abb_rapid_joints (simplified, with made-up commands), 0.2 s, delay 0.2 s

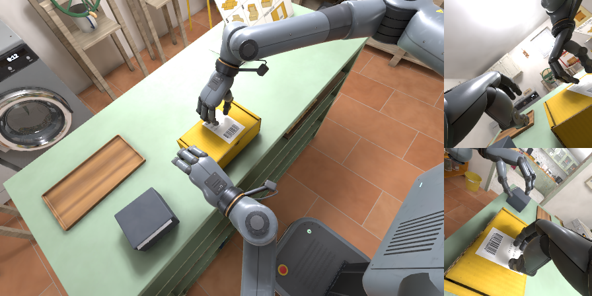R joints 76 48 -69 89 108 -58 -36, 605 -22 103, -1 -1 -100, 9 100 -1, 29, tips 17 24 123, 26 70 125, 6 70 124, -15 70 121. L joints 2 50 -40 131 -45 -54 82, 530 150 144, 76 -1 -65, -65 2 -76, 46, tips 17 -16 124, 26 -78 125, 6 -78 124, -15 -78 121. Torso joints 647. Base. Camera 289 252 646, 38 -31 -87, -74 -67 -8
T_ROB_R: MoveAbsJ [75.6,48.5,-69.3,89.1,107.8,-57.8,-35.5], v10, fine, tool0;
T_ROB_R: g_MoveTo 28.7;
T_ROB_R: Set_thumb [17.2,24.4,123.3];
T_ROB_R: Set_index [25.6,69.6,124.9];
T_ROB_R: Set_middle [5.6,69.7,124.4];
T_ROB_R: Set_ring [-14.7,70.5,120.6];
T_ROB_L: MoveAbsJ [1.5,50.3,-39.6,131.4,-45.1,-54.3,82.2], v10, fine, tool0;
T_ROB_L: g_MoveTo 45.8;
T_ROB_L: Set_thumb [16.8,-15.6,123.9];
T_ROB_L: Set_index [26.3,-77.6,124.7];
T_ROB_L: Set_middle [5.6,-78.1,124.3];
T_ROB_L: Set_ring [-15.3,-77.7,121.0];
Set_torso [646.8];
Set_base [0.0,0.0,0.0];

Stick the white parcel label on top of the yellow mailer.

T_ROB_R: MoveAbsJ [73.7,50.3,-70.5,93.8,105.8,-55.1,-33.4], v100, fine, tool0;
T_ROB_R: g_MoveTo 28.9;
T_ROB_R: Set_thumb [17.3,24.0,123.4];
T_ROB_R: Set_index [25.4,68.9,124.2];
T_ROB_R: Set_middle [5.6,69.0,124.5];
T_ROB_R: Set_ring [-15.0,70.4,120.6];
T_ROB_L: MoveAbsJ [-1.0,53.7,-35.8,131.8,-44.1,-51.7,84.5], v80, fine, tool0;
T_ROB_L: g_MoveTo 46.6;
T_ROB_L: Set_thumb [16.4,-14.6,123.4];
T_ROB_L: Set_index [26.8,-78.5,124.9];
T_ROB_L: Set_middle [5.6,-78.1,124.2];
T_ROB_L: Set_ring [-15.7,-77.9,121.1];
Set_base [-0.1,0.0,0.0];
